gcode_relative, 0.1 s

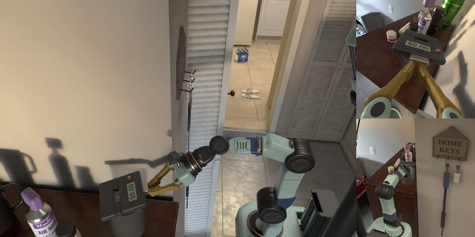R 415 67 1456, 79 34 -50, 39 -92 -1, 0. Camera 282 557 2077, 9 -80 -60, -99 -11 0

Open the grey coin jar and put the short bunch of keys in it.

G91 G1 X3.8 Y1.6 Z10.4 A0.3 B-1.2 C-0.3 S0.0
